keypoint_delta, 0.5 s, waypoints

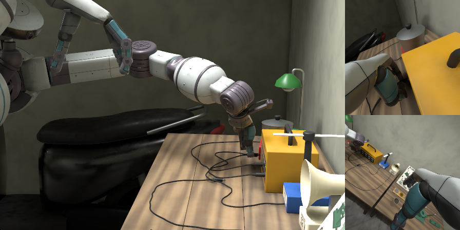R -172 130 1058, 0 100 0, 100 0 1, 119, tips 21 -14 152, 30 130 154, 6 130 155. L 268 520 1658, 17 98 -11, -5 -10 -99, 0, tips 24 -43 133, 27 -70 135, 9 -55 79. Base. Camera 558, 0 22 98, 100 0 0

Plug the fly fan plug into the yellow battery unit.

R500500500 L507500499500499500500499500t501494497i501505497m500500500 B500500500
